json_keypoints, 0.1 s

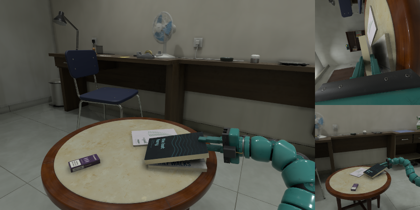R 729 -167 529, 69 71 -17, -2 -21 -98, 18. Camera 220 160 852, 91 -28 -30, -28 -96 3
{"arm": {"points": [646.7, -251.3, 549.1, 729.6, -162.5, 547.4, 728.9, -170.5, 510.7]}}

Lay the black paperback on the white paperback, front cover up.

{"arm": {"points": [646.2, -251.3, 541.9, 729.4, -159.9, 553.5, 728.2, -173.0, 491.3]}}
